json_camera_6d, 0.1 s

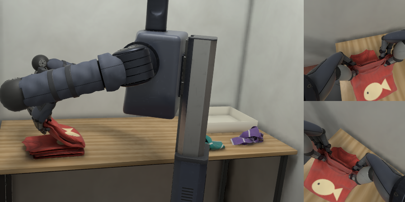R -463 62 1543, 45 86 23, -82 50 -28, 2, tips 16 33 126, 20 51 126, 4 50 125, -13 48 122, -28 49 109. L -412 90 1444, 13 64 76, 83 -50 27, 1, tips 17 -45 124, 22 -64 128, 4 -58 128, -12 -58 121, -28 -75 109. Base. Camera 610, 7 -97 -24
{"right": {"position": [-0.463, 0.062, 1.543], "rotation": [0.355, 0.070, -0.932, -0.821, 0.499, -0.276], "gripper": 0.002, "thumb": [0.016, 0.033, 0.126], "index": [0.020, 0.051, 0.126], "middle": [0.004, 0.050, 0.125], "ring": [-0.013, 0.048, 0.122], "little": [-0.028, 0.049, 0.109]}, "left": {"position": [-0.412, 0.090, 1.444], "rotation": [-0.549, -0.590, 0.592, 0.825, -0.496, 0.270], "gripper": 0.001, "thumb": [0.017, -0.045, 0.124], "index": [0.022, -0.064, 0.128], "middle": [0.004, -0.058, 0.128], "ring": [-0.012, -0.058, 0.121], "little": [-0.028, -0.075, 0.109]}, "base": [0.000, 0.000, 0.000]}

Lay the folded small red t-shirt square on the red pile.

{"right": {"position": [-0.473, 0.074, 1.541], "rotation": [0.351, 0.076, -0.933, -0.812, 0.521, -0.263], "gripper": 0.000, "thumb": [0.017, 0.054, 0.119], "index": [0.020, 0.038, 0.121], "middle": [0.004, 0.045, 0.123], "ring": [-0.013, 0.047, 0.121], "little": [-0.028, 0.049, 0.109]}, "left": {"position": [-0.420, 0.102, 1.442], "rotation": [-0.567, -0.583, 0.582, 0.809, -0.528, 0.260], "gripper": 0.000, "thumb": [0.016, -0.057, 0.119], "index": [0.022, -0.059, 0.127], "middle": [0.005, -0.048, 0.123], "ring": [-0.012, -0.058, 0.122], "little": [-0.027, -0.074, 0.109]}, "base": [0.000, 0.000, 0.000]}
